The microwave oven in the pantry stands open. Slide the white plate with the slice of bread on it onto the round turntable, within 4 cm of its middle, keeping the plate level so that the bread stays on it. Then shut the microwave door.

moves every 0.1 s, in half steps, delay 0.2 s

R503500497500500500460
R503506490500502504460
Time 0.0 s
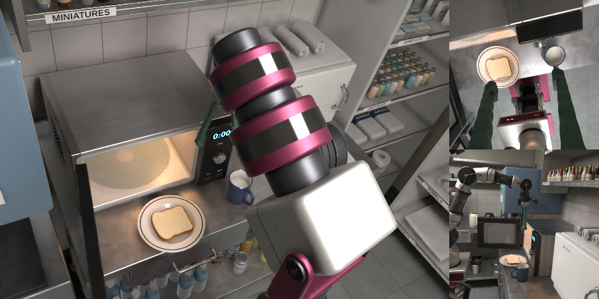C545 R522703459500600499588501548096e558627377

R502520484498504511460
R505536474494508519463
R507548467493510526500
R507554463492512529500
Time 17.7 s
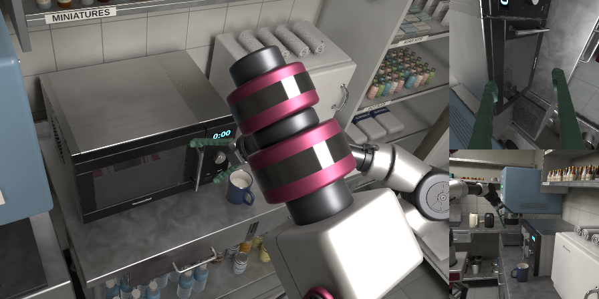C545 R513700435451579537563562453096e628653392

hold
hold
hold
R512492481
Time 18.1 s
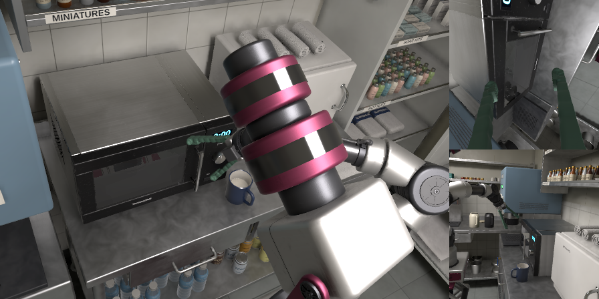C545 R510702440451580536564560453096e628653391

hold
hold
R500498500
R495502508
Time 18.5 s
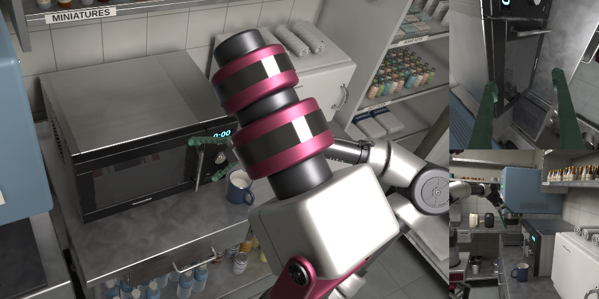C545 R513700435451579537563562453096e631653388

hold
hold
hold
hold
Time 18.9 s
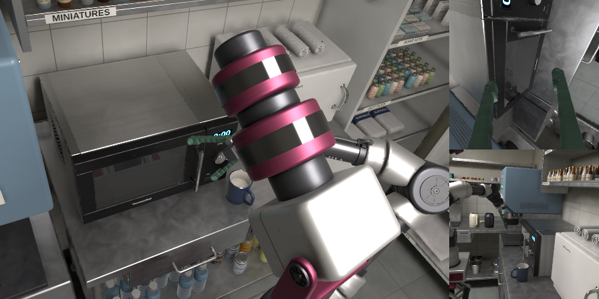C545 R511701439451579536564561453096e630653389

hold
R500500500
hold
hold
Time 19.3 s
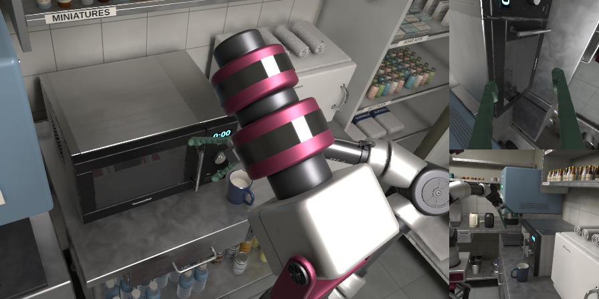C545 R512701437451579537564561453096e631653388

hold
hold
hold
hold
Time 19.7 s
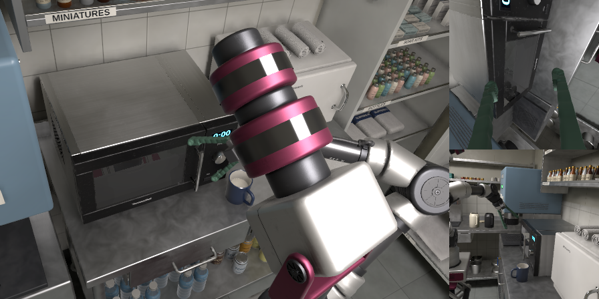C545 R512701437451579537564561453096e631653388

hold
hold
hold
hold
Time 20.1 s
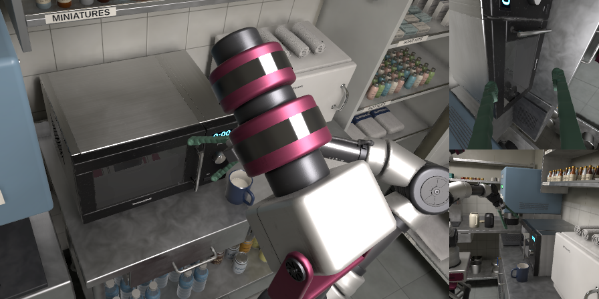C545 R512701437451579537564561453096e631653388

done
